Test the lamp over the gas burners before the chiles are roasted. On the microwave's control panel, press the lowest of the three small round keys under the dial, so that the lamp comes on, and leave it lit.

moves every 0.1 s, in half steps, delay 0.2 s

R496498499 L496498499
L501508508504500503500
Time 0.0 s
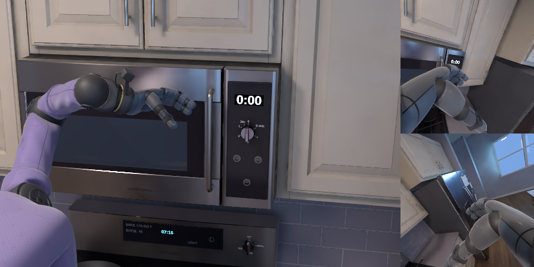C516 R479633450527540588596498471082t517489604i526592607m507592607e419671371 L486587577583551478467513406083t517511604i526408607m507408607e402599620

L510522524509502508500
L520540544512502512500
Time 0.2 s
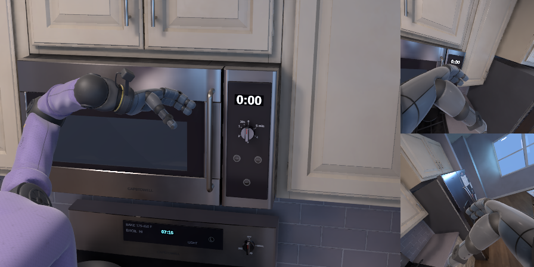C516 R479633450527540588596498471082t517489604i526592607m507592607e419671371 L486587577583552478467513406083t517511604i526408607m507408607e402599620

L530554560517500517500
L533564565521500520500e519560520
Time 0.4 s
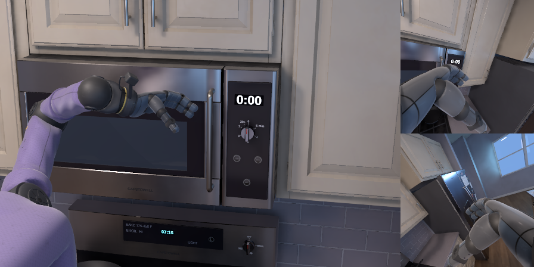C516 R479633449527540588596498471082t517489604i526592607m507592607e419671371 L488591580581555479466515407083t517511604i526408607m507408607e403602621

L533566565523500520500e502542513
L533566563525500519500e487520506
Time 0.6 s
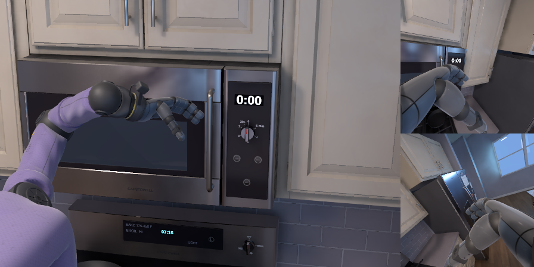C516 R479633450527540588596498471082t517489604i526592607m507592607e419671371 L492598588576562483465519408083t517511604i526408607m507408607e406609624

L533566563525498519500
L535568561525498521500
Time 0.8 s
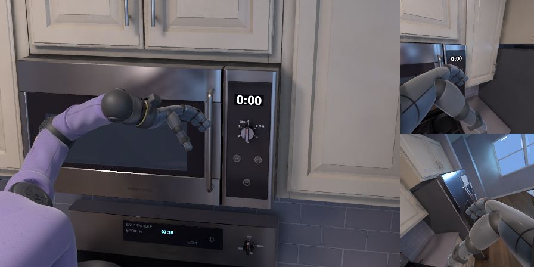C516 R479633450527540588596498471082t517489604i526592607m507592607e419671371 L496605595571569489463524410083t517511604i526408607m507408607e406614625

L537570562525496521500
L539572562527496519500
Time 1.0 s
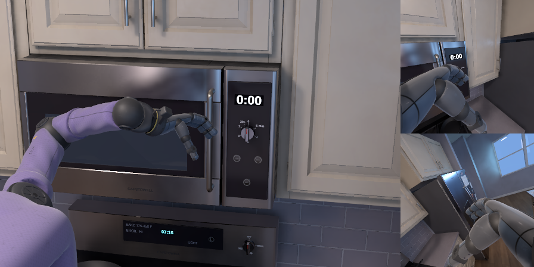C516 R479633450527540588596498471082t517489604i526592607m507592607e419671371 L500613602566575496461530413083t517511604i526408607m507408607e404614625

L542570561527494517500
L542570559527494517500
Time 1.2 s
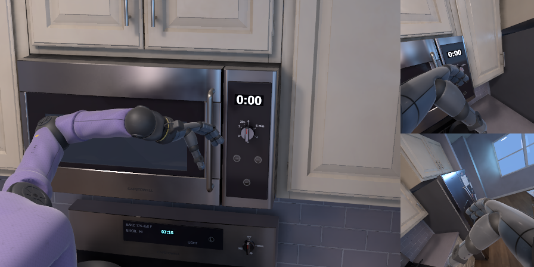C516 R479633450527540588596498471082t517489604i526592607m507592607e419671371 L504621609560580504460535415083t517511604i526408607m507408607e405614625

L540570558527492517500
L540570556528490515500
